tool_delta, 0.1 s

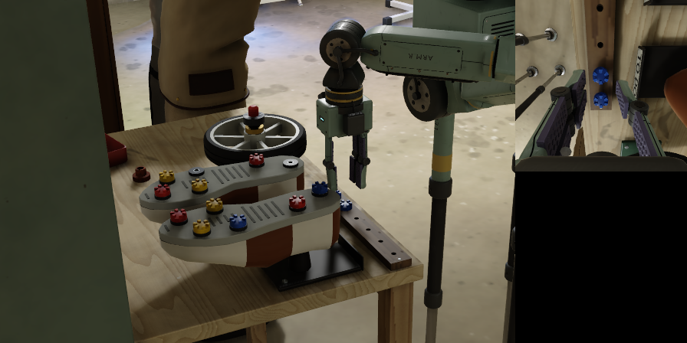R 119 681 1364, 0 100 0, -94 0 -35, 36. Base. Camera 756, -2 44 90, 100 5 0

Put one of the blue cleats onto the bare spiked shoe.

R500500519500500498500 B500500500
